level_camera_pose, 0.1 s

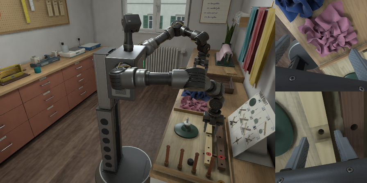R 450 714 868, -1 100 0, 93 1 -36, 49. L 507 517 1361, 0 100 0, 42 0 -91, 110. Base. Camera 789, 0 45 89, 100 0 0
R613679467499600500593501464049 L627629590500600500542500409110 B500500500

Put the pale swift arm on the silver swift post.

R613681467500600500593500464049
